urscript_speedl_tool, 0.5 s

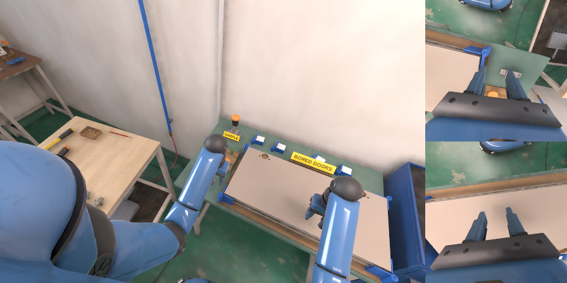R 376 733 271, 0 100 0, -91 0 41, 43. L 11 730 434, 0 100 1, -91 -1 41, 45. Base. Head 24 49. Camera 1715, 0 75 66, 100 0 0

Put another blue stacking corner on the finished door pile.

speedl(in_tool([0.000, 0.000, 0.000, 0.00, 0.00, 0.00]), a=5) # right
rq_move(138) # right
speedl(in_tool([0.000, 0.000, 0.000, 0.00, 0.00, 0.00]), a=5) # left
rq_move(133) # left
set_base([0.087, -0.003, 0.000])
set_head([0.00, 0.00])
